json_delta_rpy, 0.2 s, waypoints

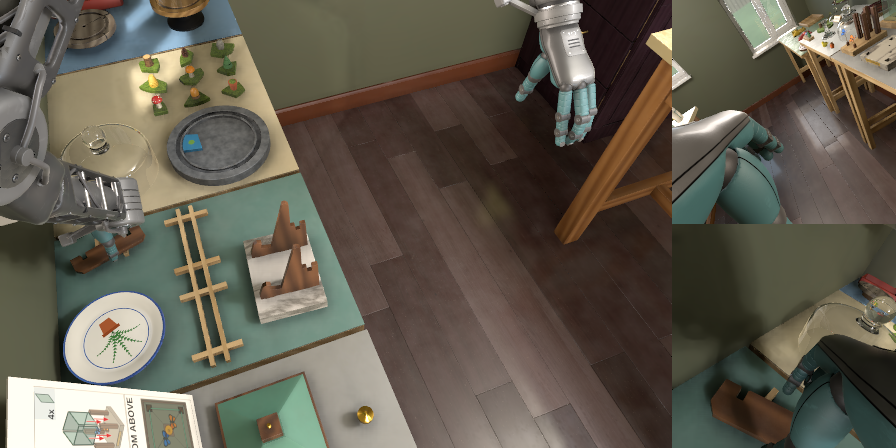R -143 -404 41, -9 -17 -98, -89 45 0, 36, tips 15 12 124, 15 83 126, 6 44 75, -10 40 66. L 516 19 268, 0 -10 -100, -72 69 -7, 96, tips 15 12 123, 21 -106 124, 4 -106 125, -13 -107 122. Base. Camera 481 -668 837, -25 51 -82, 90 43 -1

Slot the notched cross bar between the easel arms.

{"right": {"position": {"x": 0.0, "y": 0.0, "z": -12.0}, "index": {"index_x": 0.0, "index_y": 0.2, "index_z": 0.0}, "middle": {"middle_x": 0.0, "middle_y": -0.2, "middle_z": -0.2}, "ring": {"ring_x": 0.0, "ring_y": -0.2, "ring_z": -0.6}}, "left": {"position": {"x": -0.3, "y": -0.3, "z": 0.2}}, "base": {"forward": -0.2, "left": 0.2, "turn_left": 0.0}}
